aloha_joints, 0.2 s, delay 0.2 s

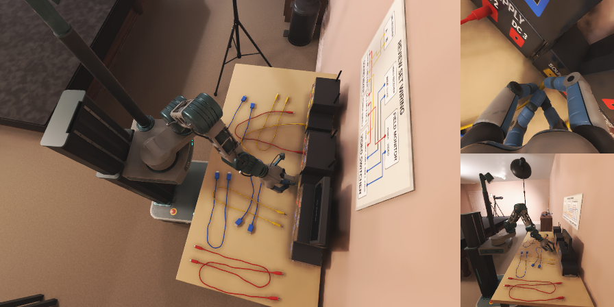R joints -49 84 37 121 -20 -15 61, 625 -53 30, 67 -6 -74, -8 -100 0, 3, tips 0 -12 160, 30 0 157, 0 10 157, 8 0 143. Torso joints 573. Base. Camera 506 -336 1064, -13 36 -92, 99 11 -10
[-0.857, 1.465, 0.647, 2.113, -0.356, -0.265, 1.062, 0.02, 0.000, -0.012, 0.160, 0.030, 0.000, 0.157, 0.000, 0.010, 0.157, 0.008, 0.000, 0.143, 0.573, 0.000, 0.000, 0.000]

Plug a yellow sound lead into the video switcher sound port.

[-0.847, 1.443, 0.621, 2.109, -0.324, -0.195, 1.090, 0.00, 0.000, -0.006, 0.156, 0.031, 0.000, 0.157, 0.000, 0.002, 0.153, 0.007, 0.000, 0.143, 0.573, 0.000, 0.000, 0.000]
